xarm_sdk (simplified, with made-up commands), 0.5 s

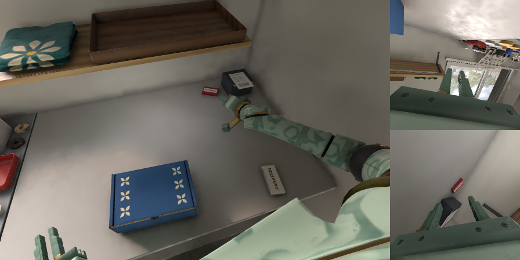R 572 -418 91, 86 -15 -48, 46 62 64, 63. L 363 226 132, 98 17 -10, -17 98 -1, 16. Base. Camera 135 -36 622, 55 -29 -78, -47 -88 0
right.set_servo_cartesian([571.7, -417.9, 91.4, 127.1, 36.9, 104.6])
right.set_gripper_position(484)
left.set_servo_cartesian([363.4, 226.4, 131.6, -175.5, 84.0, -165.5])
left.set_gripper_position(126)
base.move(0.0, 0.0, 0.0)

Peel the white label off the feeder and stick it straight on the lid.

right.set_servo_cartesian([588.1, -526.2, 88.3, 108.1, 11.2, 82.8])
right.set_gripper_position(229)
left.set_servo_cartesian([363.3, 226.3, 131.7, -175.6, 84.0, -165.6])
base.move(0.0, 0.1, 0.0)
